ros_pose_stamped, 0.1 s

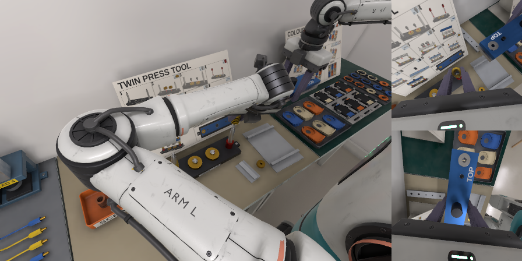R 437 -233 185, 0 0 -100, -100 3 0, 58. L 447 -5 173, 46 -25 -85, -48 -88 0, 24. Base. Camera 157 343 605, 54 -37 -76, -54 -84 2
right_pose: {position: {x: 0.4373, y: -0.2333, z: 0.1848}, orientation: {x: -0.698, y: 0.716, z: 0.002, w: 0.001}}
right_gripper: {position: 0.0579}
left_pose: {position: {x: 0.4465, y: -0.0053, z: 0.1726}, orientation: {x: 0.933, y: -0.238, z: 0.263, w: 0.067}}
left_gripper: {position: 0.0240}
base: {forward: 0.0000, left: 0.0000, turn_left: 0.000}

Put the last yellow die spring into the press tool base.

right_pose: {position: {x: 0.4364, y: -0.2326, z: 0.1918}, orientation: {x: -0.698, y: 0.717, z: 0.002, w: 0.001}}
right_gripper: {position: 0.0475}
left_pose: {position: {x: 0.4456, y: -0.0046, z: 0.1729}, orientation: {x: 0.932, y: -0.238, z: 0.263, w: 0.069}}
left_gripper: {position: 0.0003}
base: {forward: 0.0001, left: 0.0001, turn_left: 0.000}
